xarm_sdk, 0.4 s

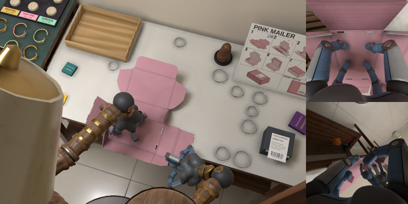R 420 -201 826, 14 70 -70, 13 69 71, 15, tips 0 0 179, 34 0 132, 0 34 132, -34 0 132. L 527 35 822, 0 0 -100, 72 69 1, 76, tips 0 48 179, 48 0 178, 0 -48 179, -48 0 179. Base. Camera 54 -245 2301, 39 13 -91, 30 -95 -1
right.set_servo_cartesian([420.1, -200.7, 825.7, 134.7, 0.5, 168.9])
right.set_gripper_position(63)
right.move_thumb(0.0, 0.1, 178.8)
right.move_index(34.1, 0.1, 132.2)
right.move_middle(0.2, 34.2, 132.1)
right.move_ring(-34.1, 0.4, 132.5)
left.set_servo_cartesian([527.4, 34.7, 822.1, 179.7, 0.0, 133.8])
left.set_gripper_position(331)
left.move_thumb(0.0, 47.8, 178.6)
left.move_index(47.6, 0.3, 178.4)
left.move_middle(0.4, -47.9, 178.7)
left.move_ring(-47.7, 0.0, 178.6)
base.move(0.0, 0.0, 0.0)

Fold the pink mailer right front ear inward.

right.set_servo_cartesian([416.1, -173.5, 832.4, 134.8, 0.2, 169.1])
right.move_index(34.3, 0.1, 132.3)
right.move_middle(0.3, 34.6, 132.0)
right.move_ring(-34.2, 0.4, 132.4)
left.set_servo_cartesian([527.3, 34.7, 822.2, 179.7, 0.1, 133.8])
left.move_thumb(0.0, 47.9, 178.6)
left.move_index(47.7, 0.3, 178.4)
left.move_middle(0.2, -48.0, 178.4)
left.move_ring(-47.3, -0.3, 178.4)
